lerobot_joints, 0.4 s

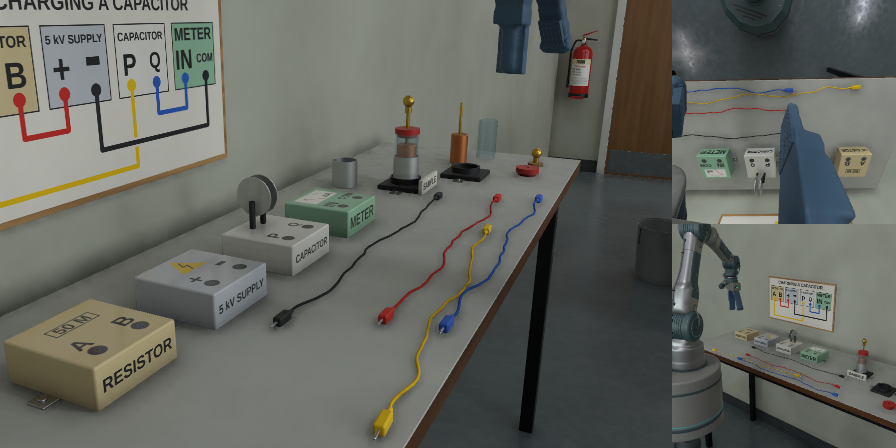R joints -42 15 107 0 58 42, 390 328 1183, 0 0 -100, 0 100 0, 90. Torso joints 288. Base. Camera 10 1018 1237, 65 -69 -31, -73 -69 1
{"j1.pos": -42.3, "j2.pos": 15.1, "j3.pos": 106.5, "j4.pos": 0.0, "j5.pos": 58.4, "j6.pos": 42.3, "grip.pos": 100, "t1.pos": 288.2, "forward.pos": 0.0, "left.pos": 0.0, "turn_left.pos": 0.0}

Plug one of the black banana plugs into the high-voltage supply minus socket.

{"j1.pos": -42.2, "j2.pos": 14.5, "j3.pos": 107.1, "j4.pos": 0.0, "j5.pos": 58.3, "j6.pos": 42.2, "grip.pos": 100, "t1.pos": 288.2, "forward.pos": 44.7, "left.pos": 67.7, "turn_left.pos": -0.1}
